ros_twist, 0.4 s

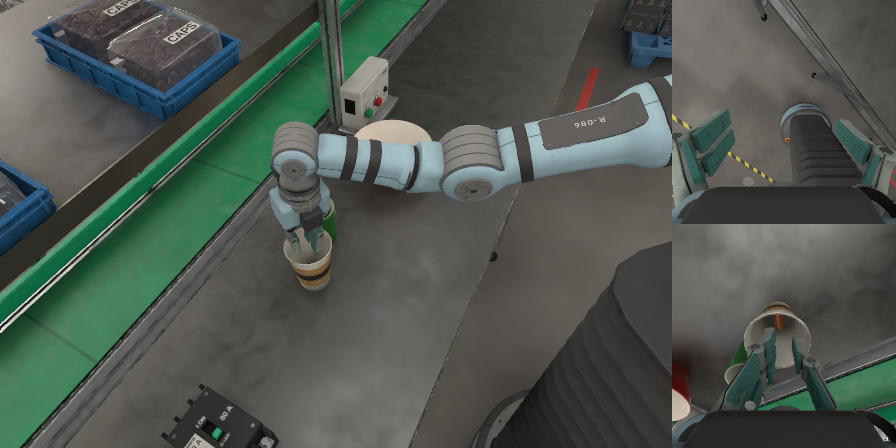R 536 -414 132, 6 -11 -99, 97 25 3, 21. L 552 212 179, 0 0 -100, 0 -100 0, 120. Camera 561 79 746, -11 -64 -76, -96 26 -8

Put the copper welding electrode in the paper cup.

right_twist: {linear: {x: 0.002, y: -0.001, z: 0.155}, angular: {x: -0.01, y: 0.00, z: 0.00}}
right_gripper: {position: 0.076}
left_twist: {linear: {x: 0.000, y: 0.000, z: 0.000}, angular: {x: 0.00, y: 0.00, z: 0.00}}
left_gripper: {position: 0.120}
